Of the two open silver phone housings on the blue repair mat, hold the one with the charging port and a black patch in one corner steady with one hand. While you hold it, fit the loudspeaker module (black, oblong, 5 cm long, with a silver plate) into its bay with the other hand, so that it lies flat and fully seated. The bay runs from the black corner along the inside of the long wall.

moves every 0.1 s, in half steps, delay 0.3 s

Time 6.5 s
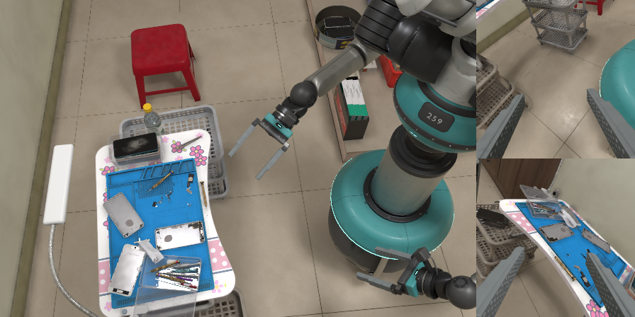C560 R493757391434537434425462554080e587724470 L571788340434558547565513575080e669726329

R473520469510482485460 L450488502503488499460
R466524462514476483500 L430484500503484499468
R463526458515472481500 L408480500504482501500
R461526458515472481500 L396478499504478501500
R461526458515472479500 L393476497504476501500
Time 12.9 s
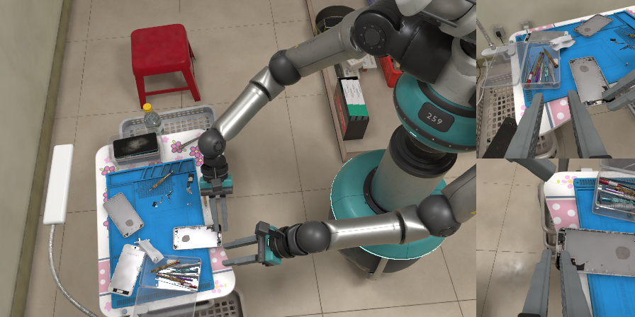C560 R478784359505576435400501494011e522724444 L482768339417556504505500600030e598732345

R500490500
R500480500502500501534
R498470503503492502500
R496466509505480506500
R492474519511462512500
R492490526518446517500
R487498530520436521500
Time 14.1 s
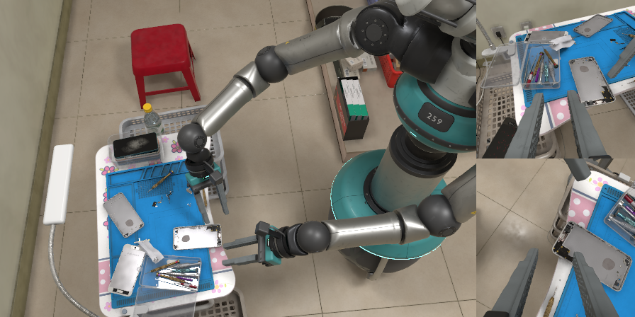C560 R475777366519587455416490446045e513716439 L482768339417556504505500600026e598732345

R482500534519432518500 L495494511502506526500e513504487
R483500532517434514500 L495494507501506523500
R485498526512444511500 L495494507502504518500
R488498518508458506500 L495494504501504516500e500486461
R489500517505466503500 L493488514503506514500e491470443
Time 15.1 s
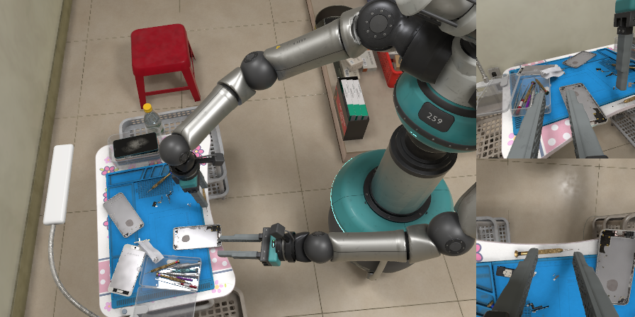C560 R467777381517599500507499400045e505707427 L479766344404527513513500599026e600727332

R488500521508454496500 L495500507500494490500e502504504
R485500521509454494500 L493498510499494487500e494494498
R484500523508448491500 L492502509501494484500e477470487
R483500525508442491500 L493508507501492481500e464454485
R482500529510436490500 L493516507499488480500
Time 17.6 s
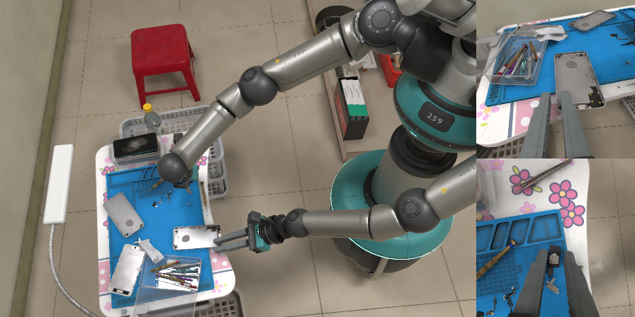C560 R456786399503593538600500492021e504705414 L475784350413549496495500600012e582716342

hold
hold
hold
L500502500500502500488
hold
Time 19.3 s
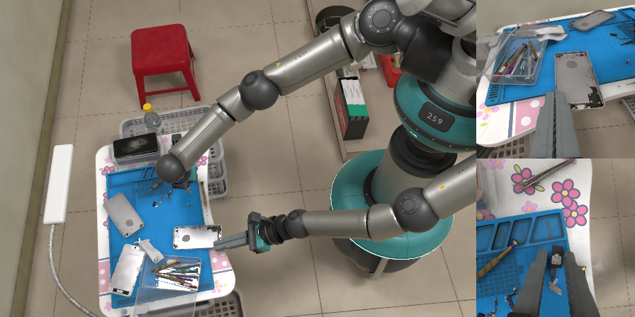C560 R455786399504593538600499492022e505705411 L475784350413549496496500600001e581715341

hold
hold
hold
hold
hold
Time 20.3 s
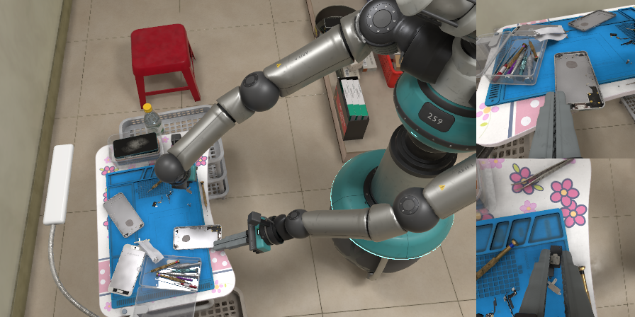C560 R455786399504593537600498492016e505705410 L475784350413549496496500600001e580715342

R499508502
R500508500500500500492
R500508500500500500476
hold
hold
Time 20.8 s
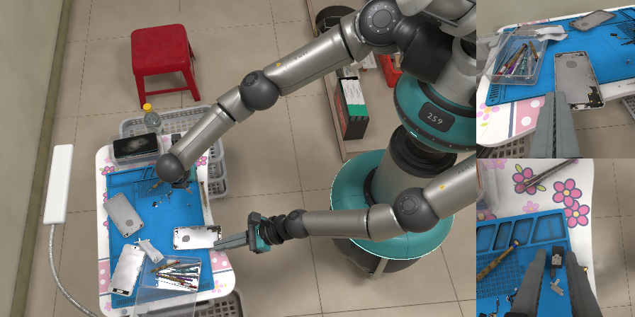C560 R454786399503593537600500492024e505705411 L475784350413549496496500600001e580715341

hold
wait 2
R493500500499502504500
R495490497498504506500
R502478489497512505500
R512470482497520501500
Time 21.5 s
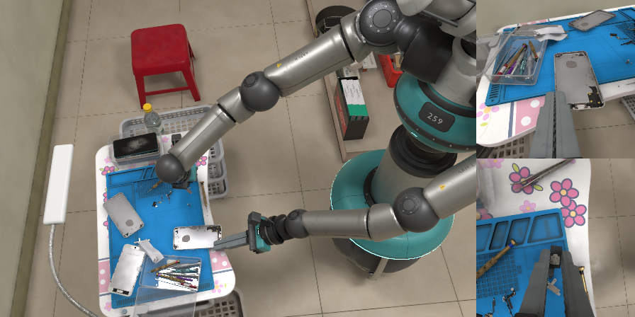C560 R455786399505593538600498492014e505705410 L475784350413549496496500600001e580715342

R514478469496532502500
R517490458495544504500
R517496454495548504500
R517496454494548505500
R516496455494548505500
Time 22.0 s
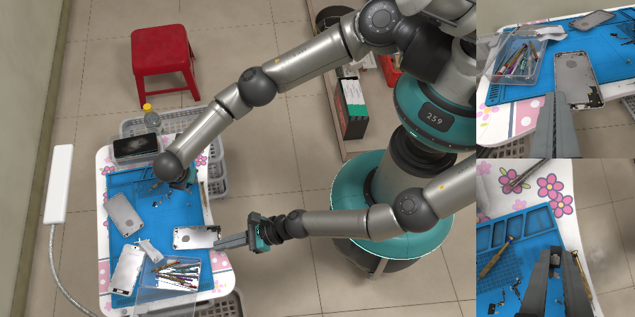C560 R457781394508594534596501473014e504704413 L475784350413549496496500600001e580715341

R516498455494548505500
R516498452494548505500
R514498454494550505500
R513498453492548504500
R513498453492548504500
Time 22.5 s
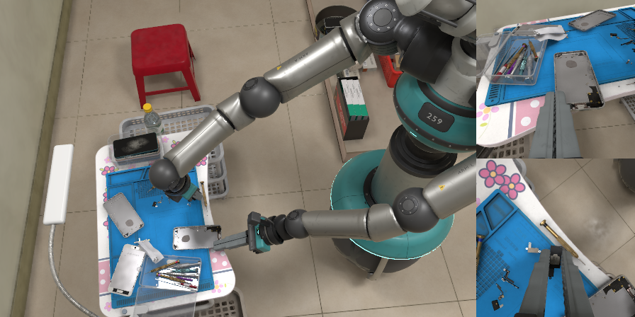C560 R462780382517596523575503434014e505703404 L475784350413549496496500600001e580715341

R514498454494548505500e499504509
R514498454494548505500
R513504453494550505500
R511510456495548504500
R509512465497536505500
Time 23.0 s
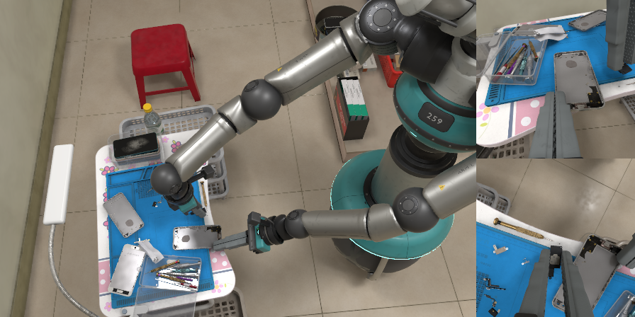C560 R465779369519598509539501408014e506703403 L475784350413549496496500600001e580715342

R507510478499524504500
R502506489499512502500
hold
hold
hold
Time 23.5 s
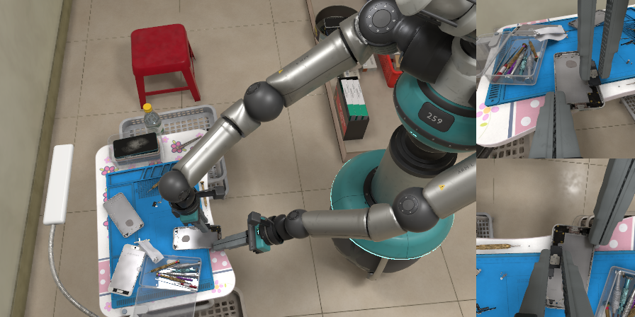C560 R468782360517599499506498400014e507706404 L475784350413549496496500600001e581715342

R506504499
R512508501
R514508500
R514508500
R513506502
R511504505
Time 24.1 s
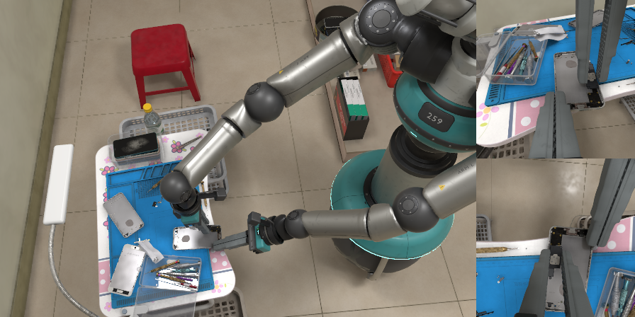C560 R469782360517599499506498400014e507707405 L475784350413549496496500600001e581715342

R508502503
R506502502
hold
hold
hold
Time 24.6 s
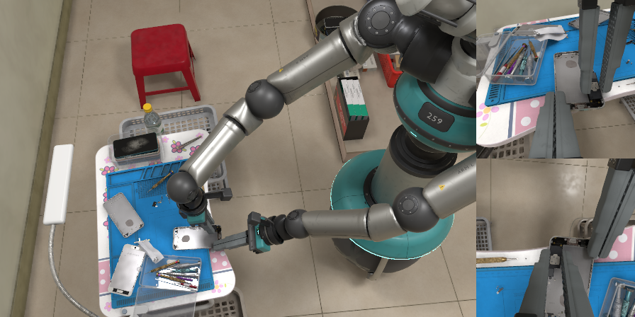C560 R472784361517599499506498400014e508709408 L475784350413549496496500600001e581715342

hold
R500502500
R500504500502500501500
R500506500
hold
R500502500500500500510
R500502500500500500508
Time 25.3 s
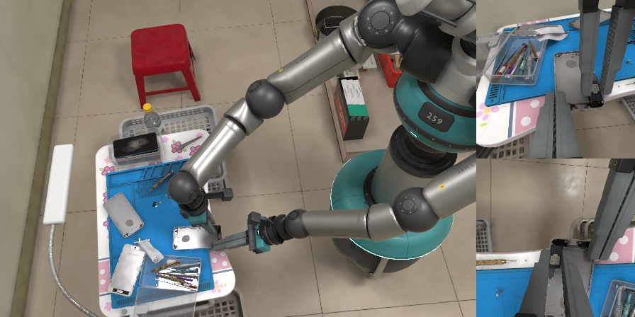C560 R472784361517599499506498400014e508710408 L475784350413549496496500600001e581715342

hold
R500500500
hold
hold
R500498500
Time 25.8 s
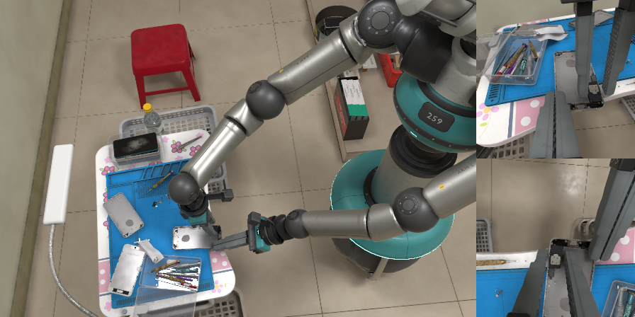C560 R472785361517599499506498400022e508710408 L475785350413549496496500600001e581715342

R497494501501502503500
R493490500503504507500
R490490500503502509500
R488492499501500513478
R485496497499500516500
R482500495499500516500
R482504495500500514500
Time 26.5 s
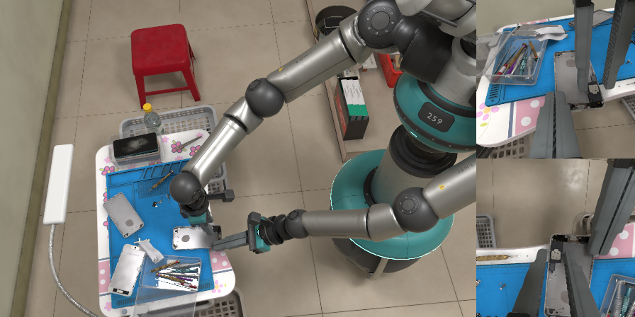C560 R471783361511599501504500400022e508710409 L475784350413549496496500600001e580715342

R486506495499500512500
R493504495
R497502498
hold
hold
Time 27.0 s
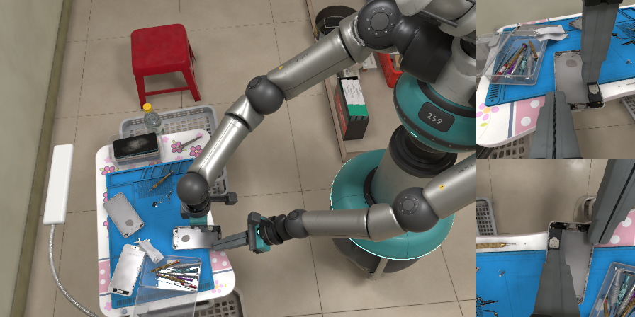C560 R467783360499600500504500400000e508711412 L475784350413549496496500600001e580715342

R497504501
R496508499501500503500
R496510499
R500510500
R502510501
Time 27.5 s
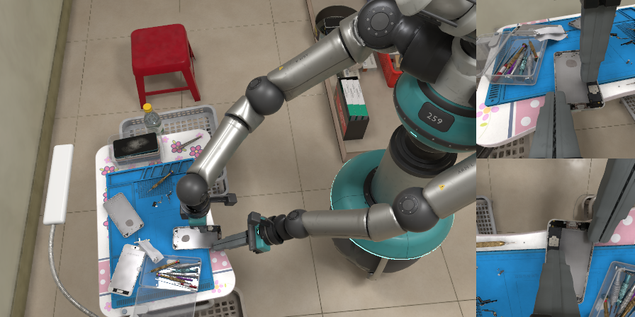C560 R466784359499600500504500400000e508711412 L475784350413549496496500600001e580715342

R502510501
R502516504
R505522506
R505524506
R505522506
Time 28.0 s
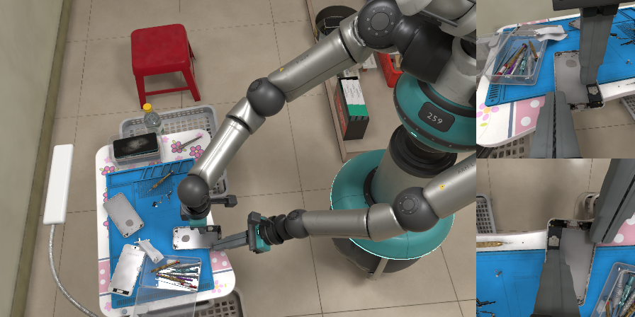C560 R466786359497600500504500400000e508711411 L475784350413549496496500600001e580715342

R504512505
R503500502
R503490502
R508480503499500497540
R514472505500502490540
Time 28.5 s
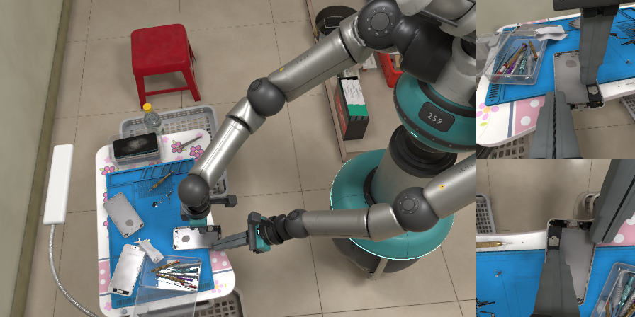C560 R466786359497600500504500400000e508711411 L475785350413549496496500600001e580715342

R522474507500502483540
R515484506500500486540
R506494502502498494537
hold
R500500500500500500500
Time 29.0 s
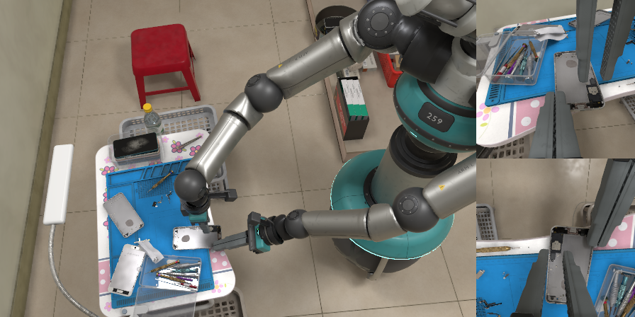C560 R469780361505600500504499400023e507710413 L475784350413549496496500600001e580715342

hold
hold
hold
R492502502499500509460e497498512 L500500500500500500513
R484504501499500516460 L500498500
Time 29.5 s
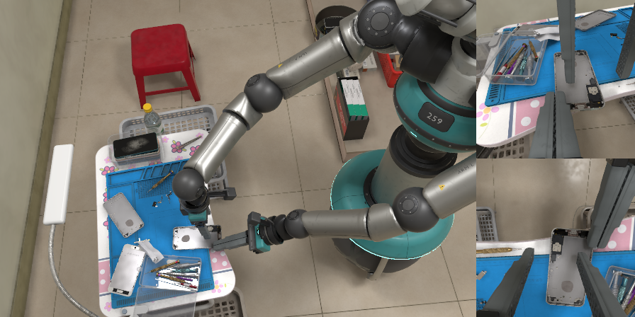C560 R470780361507600500504500400055e507710413 L475784350413549496496500600001e580715342

R476506503499500523461 L500490500
R471506504499500530500 L501482498500500500540
R468506505498500535500 L506476495500500500536
R468504505498500535500 L514470490
R469506503497500532500 L526470479501504503500
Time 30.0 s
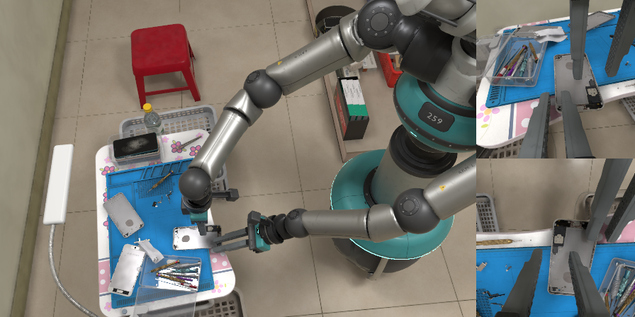C560 R466781361493600499504500400029e507710416 L475783350413549496496500600018e580714341

R471506504497500529500 L541474468500506507500
R482510502499500519500 L549474461500508507500
R492514502499500509500 L546474464500508507500
R498516499 L534480472501506506500
R500514500 L521488483499504504500e522494474
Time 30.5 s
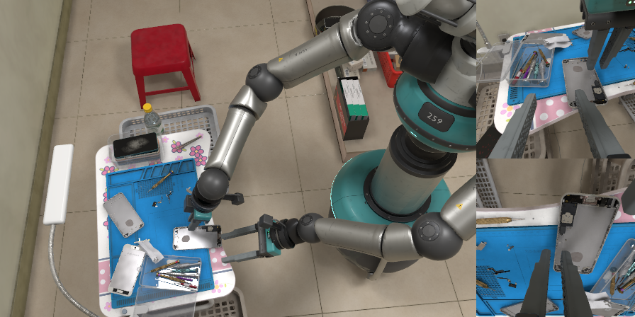C560 R458782362465594498504499400013e508712423 L482776345412547499499500600049e585710326

R500508500 L509494494
hold
hold
R502500501500500500487
hold
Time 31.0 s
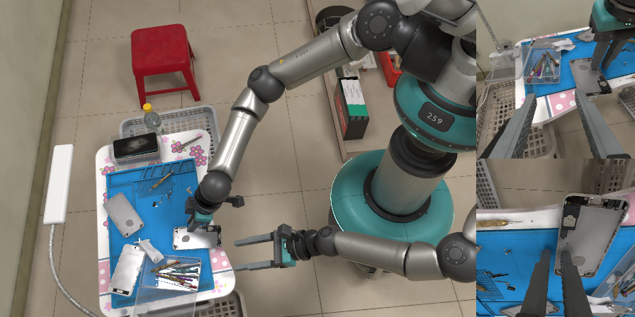C560 R457785362463593497504499400013e509714423 L489772340410543502503501600049e594708315

R500502500
hold
hold
hold
R496498499501498498500
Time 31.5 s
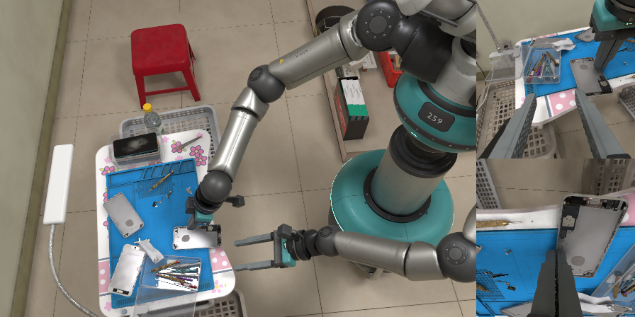C560 R457785362463593497504499400001e509714423 L489772340410543502503501600049e594708315

R487496501501496498500
R473496501500492500500
R461496500500488500500
R457500502501486498500
R457500502500486500500
R469502503498490503500
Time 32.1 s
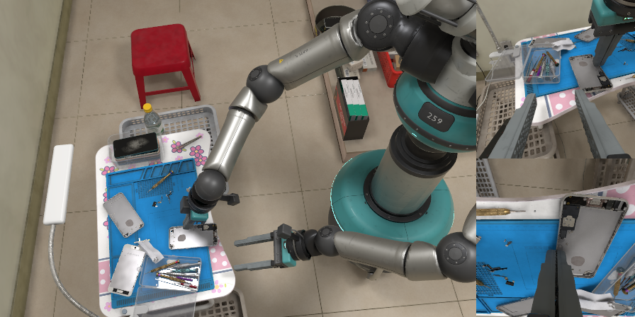C560 R453785363464593496508499400001e508713422 L489772340410543502503501600049e594708315

R483506500498494506500
R493506500
hold
hold
hold
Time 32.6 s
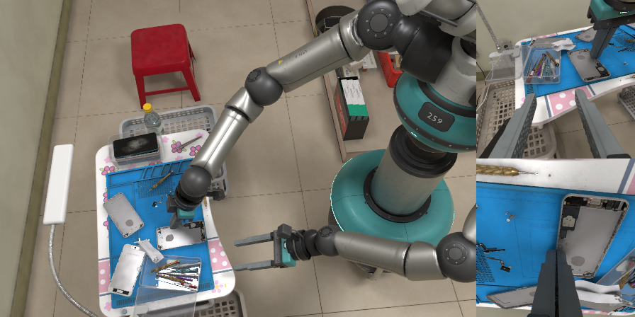C560 R445785363462592492518499402001e507711419 L489772340410543502503501600049e594708315

R500502500500500500512
hold
hold
hold
hold
hold
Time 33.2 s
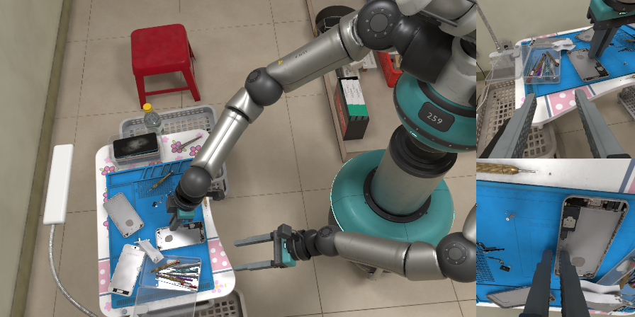C560 R445786363462592492518499402012e507711419 L488772340410543502503501600049e594708315

R500496500
R500490500
R502480501500500500537
R505470503501500498500
R519464508502500494500
R537462513503500488500
R545464519504500483500e489480534
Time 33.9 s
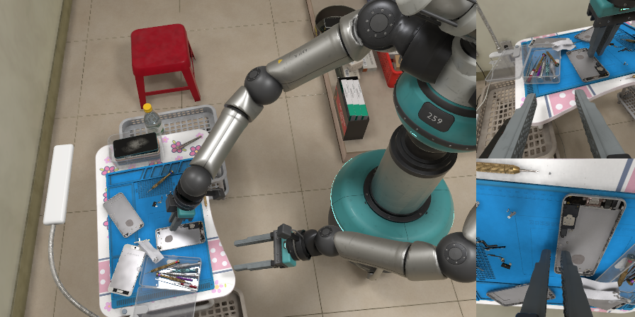C560 R445783363462592492518499402015e507711420 L488772340410543502503501600049e594708315

R545466519504500483500
R536472515503500488500
R528482509501500491500
R514490505
hold
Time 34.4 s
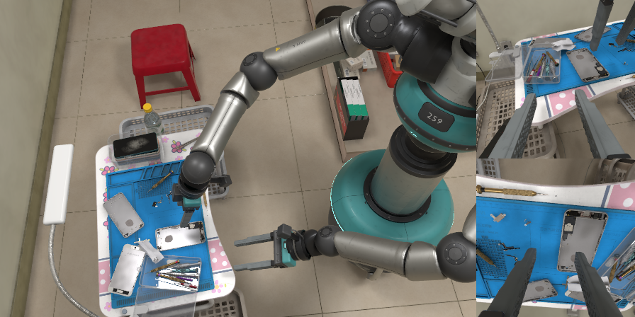C560 R454774367472596495518500402050e505707427 L488772340410543502503500600049e594709315

R502500501501502498500
hold
hold
hold
hold
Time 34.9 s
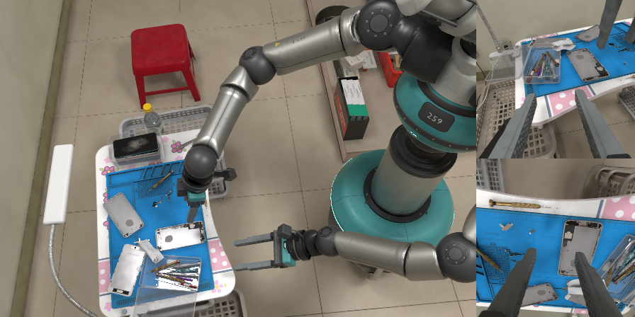C560 R458771368476597496518500402050e504706430 L488772340410543502503501600049e594708315

hold
hold
hold
hold
hold
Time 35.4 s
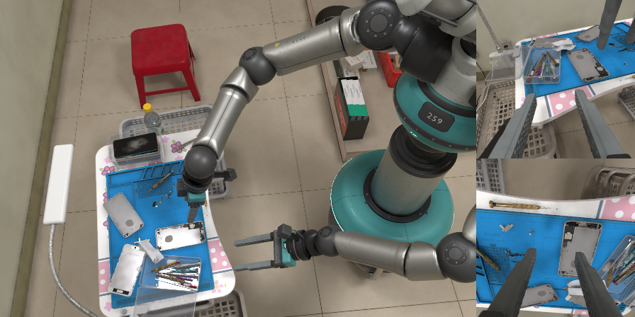C560 R458771368476597496517500402050e504706430 L488772340410543502503501600049e594708315

hold
hold
hold
hold
hold
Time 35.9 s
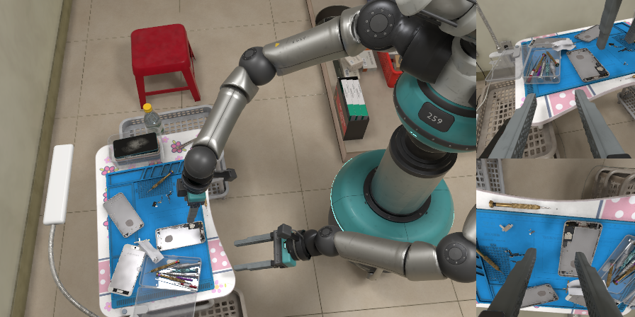C560 R458771368476597496517500402050e504706430 L488772340410543502503501600049e594708315

done
